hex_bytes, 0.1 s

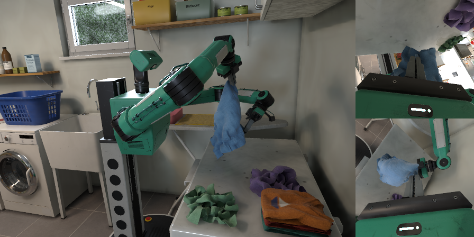R 251 150 1148, 29 81 50, 77 -51 38, 2. L 324 407 1191, -62 67 -41, 10 -45 -89, 2. Base. Camera 551, -2 26 97, 100 6 0

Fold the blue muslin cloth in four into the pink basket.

800800800800800800FAA800800800800800800F3F800800800
